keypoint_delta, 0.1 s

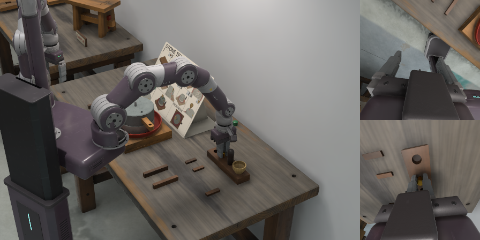R 181 1344 1791, 1 100 1, 86 -1 52, 17. L -543 1151 2096, 0 100 0, 81 0 -59, 94. Base. Camera 1395, 0 55 83, 100 0 0

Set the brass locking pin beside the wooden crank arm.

R500492499514500510486500493 L500500500 B500500500
